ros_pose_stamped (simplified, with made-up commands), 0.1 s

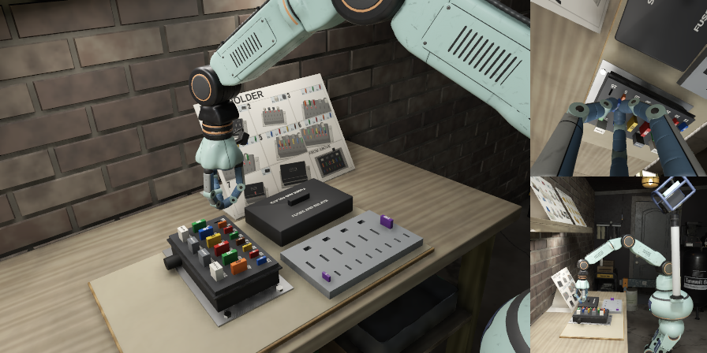R 561 274 117, 1 6 -100, -100 -2 -1, 0, tips 0 -10 145, 4 5 144, -5 5 144. Base. Camera -175 546 555, 80 -41 -44, -48 -87 -6
pose: {position: {x: 0.5614, y: 0.2744, z: 0.1172}, orientation: {x: -0.713, y: 0.701, z: 0.016, w: 0.025}}
gripper: {position: 0.0001}
thumb: {thumb_x: 0.0000, thumb_y: -0.0097, thumb_z: 0.1455}
index: {index_x: 0.0044, index_y: 0.0054, index_z: 0.1435}
middle: {middle_x: -0.0055, middle_y: 0.0051, middle_z: 0.1441}
base: {forward: 0.0000, left: 0.0000, turn_left: 0.000}

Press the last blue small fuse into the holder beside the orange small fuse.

pose: {position: {x: 0.5716, y: 0.2850, z: 0.1100}, orientation: {x: -0.726, y: 0.687, z: 0.017, w: 0.029}}
gripper: {position: 0.0312}
thumb: {thumb_x: 0.0000, thumb_y: 0.0181, thumb_z: 0.1258}
index: {index_x: -0.0236, index_y: -0.0140, index_z: 0.1158}
middle: {middle_x: 0.0223, middle_y: -0.0132, middle_z: 0.1167}
base: {forward: 0.0000, left: -0.0001, turn_left: 0.000}
